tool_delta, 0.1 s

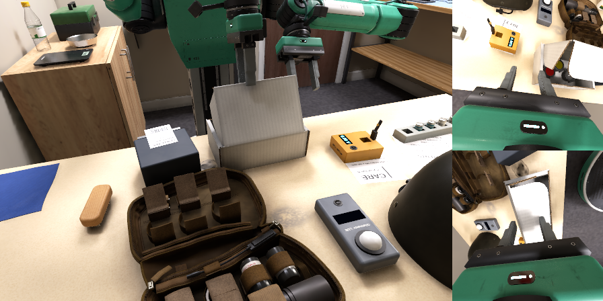R 33 223 577, 5 97 -24, -22 24 94, 49. L 185 281 663, 7 69 -72, -97 -13 -22, 48. Base. Camera 406, -3 58 81, 100 5 0

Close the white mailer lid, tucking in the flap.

R500500501500500500501 L520473507493475494500 B500500500
